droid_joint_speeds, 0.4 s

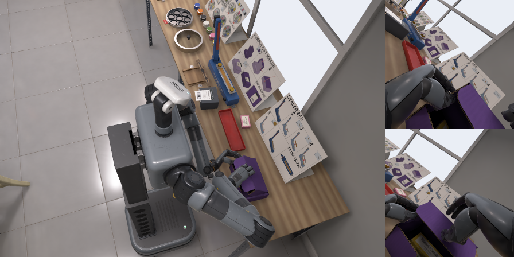R joints 64 61 -112 133 145 71 -62, 436 -90 979, 54 21 -82, 77 29 58, 38, tips 17 20 123, 26 74 125, 6 74 124, -15 75 121. L joints 30 20 -91 87 126 97 22, 468 12 915, 89 -44 -4, -44 -90 0, 1, tips 16 -36 123, 24 -54 125, 6 -55 127, -13 -52 120. Torso joints 819. Base. Camera -74 -574 2458, 20 47 -86, 96 -29 6

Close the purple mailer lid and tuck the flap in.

[-0.02, -0.02, 0.00, -0.03, -0.02, 0.00, 0.01, 0.60, 0.000, 0.000, 0.000, 0.000, 0.000, 0.000, 0.000, 0.000, 0.000, 0.000, 0.000, 0.000, 0.00, 0.00, 0.00, 0.00, 0.00, 0.00, 0.00, 0.95, -0.004, 0.032, 0.007, 0.000, -0.019, 0.004, 0.000, -0.016, 0.005, 0.000, -0.010, 0.001, 0.000, 0.000, 0.000, 0.000]
